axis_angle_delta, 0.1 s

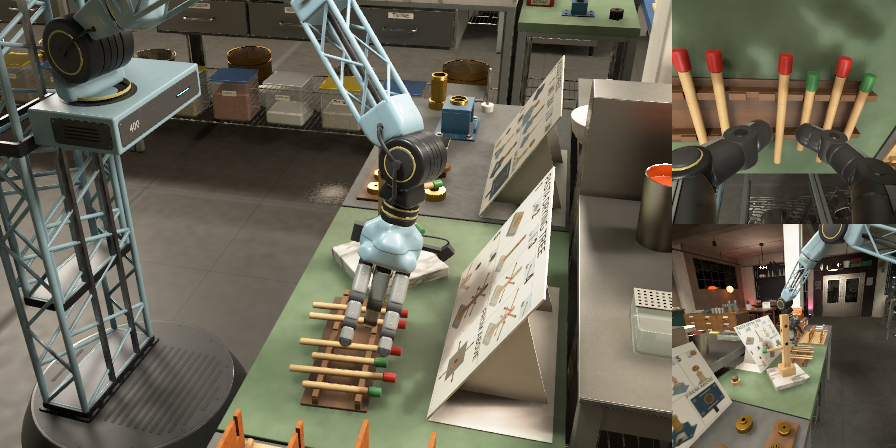R 748 -286 103, -19 -15 -97, 16 -98 12, 20, tips 0 -23 176, 30 124 157, 0 21 178, -30 125 157. Camera 1030 -1270 872, -29 81 -50, 95 32 -2

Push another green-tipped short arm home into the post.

position: -1.2 -3.5 -2.2; rotation: -0.05 0.97 -0.22 11.3; thumb: 0.0 0.0 0.0; index: 0.0 -0.1 0.0; middle: 0.0 -0.1 0.0; ring: 0.0 -0.1 0.0
